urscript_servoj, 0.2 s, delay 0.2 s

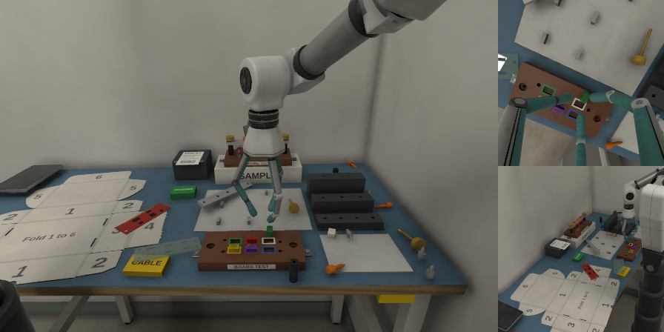R joints 71 87 -102 114 -105 62 -59, 315 -403 81, 0 0 -100, -1 -100 0, 35, tips 0 -23 200, 21 12 199, -21 12 199. Torso joints 526. Base. Camera -220 -435 435, 91 11 -41, 10 -99 -4
servoj([1.2384, 1.5216, -1.7875, 1.9868, -1.8328, 1.0831, -1.0223])
rq_move(204)
set_thumb([0.000, -0.023, 0.200])
set_index([0.021, 0.012, 0.199])
set_middle([-0.021, 0.012, 0.199])
set_torso([0.526])
set_base([0.000, 0.000, 0.0000])

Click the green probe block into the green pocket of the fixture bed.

servoj([1.2147, 1.4980, -1.8013, 1.9593, -1.8454, 1.0479, -1.0085])
rq_move(203)
set_thumb([0.000, -0.024, 0.199])
